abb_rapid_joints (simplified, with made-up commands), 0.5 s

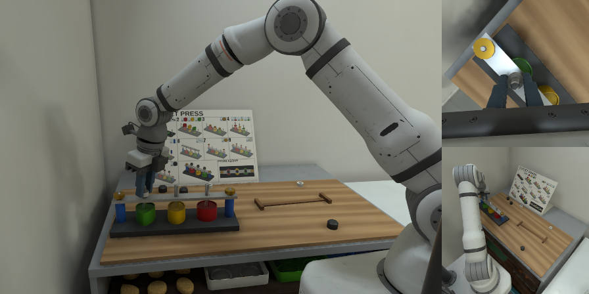R joints -51 39 86 -1 42 4, 475 501 121, 14 15 -98, 73 -68 0, 23. Torso joints 511. Base. Camera -292 488 469, 93 -24 -29, -24 -97 3
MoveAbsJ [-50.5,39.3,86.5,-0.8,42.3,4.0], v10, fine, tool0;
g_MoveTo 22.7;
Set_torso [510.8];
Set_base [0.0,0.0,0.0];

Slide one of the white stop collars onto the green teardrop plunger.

MoveAbsJ [-50.7,39.9,86.7,-1.5,41.5,4.7], v20, fine, tool0;
g_MoveTo 35.7;
